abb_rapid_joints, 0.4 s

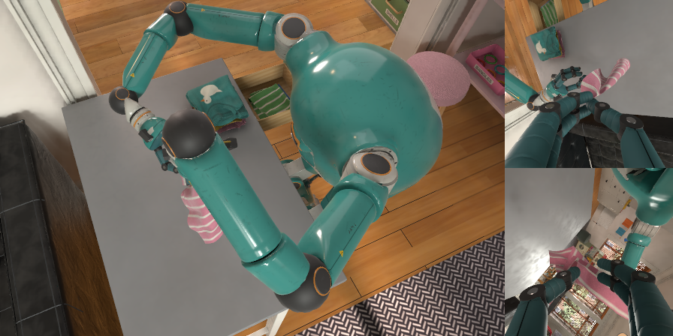R joints 113 60 -77 89 -13 65 52, 473 25 885, -48 84 -26, -63 -13 76, 24, tips 0 -21 145, 12 20 147, -12 20 147. L joints 136 70 -49 94 122 -106 -26, 473 131 1066, 4 -37 -93, 11 92 -37, 0, tips 0 4 144, 12 -3 146, -12 -3 147. Torso joints 272. Base. Camera 480 542 1740, -16 -47 -87, -95 30 2
T_ROB_R: MoveAbsJ [113.4,60.5,-77.3,89.0,-12.6,65.2,52.4], vmax, fine, tool0;
T_ROB_R: g_MoveTo 23.7;
T_ROB_R: Set_thumb [0.0,-21.0,145.3];
T_ROB_R: Set_index [11.5,20.0,146.6];
T_ROB_R: Set_middle [-11.5,19.7,146.7];
T_ROB_L: MoveAbsJ [135.6,70.4,-48.7,93.6,121.6,-105.9,-26.2], vmax, fine, tool0;
T_ROB_L: g_MoveTo 0.0;
T_ROB_L: Set_thumb [0.0,4.5,144.4];
T_ROB_L: Set_index [11.5,-2.5,145.8];
T_ROB_L: Set_middle [-11.5,-3.0,146.7];
Set_torso [272.3];
Set_base [0.0,0.0,0.0];

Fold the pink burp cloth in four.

T_ROB_R: MoveAbsJ [110.2,55.3,-75.7,79.8,-9.9,75.3,47.1], vmax, fine, tool0;
T_ROB_R: g_MoveTo 24.0;
T_ROB_R: Set_thumb [0.0,-21.2,145.4];
T_ROB_R: Set_index [11.5,19.6,146.9];
T_ROB_R: Set_middle [-11.5,20.4,147.1];
T_ROB_L: MoveAbsJ [135.6,71.0,-48.1,95.7,122.6,-105.6,-24.6], vmax, fine, tool0;
T_ROB_L: g_MoveTo 0.6;
T_ROB_L: Set_thumb [0.0,-18.1,130.3];
T_ROB_L: Set_index [11.5,14.9,135.8];
T_ROB_L: Set_middle [-11.5,17.0,135.1];
Set_base [-0.1,-0.1,0.0];
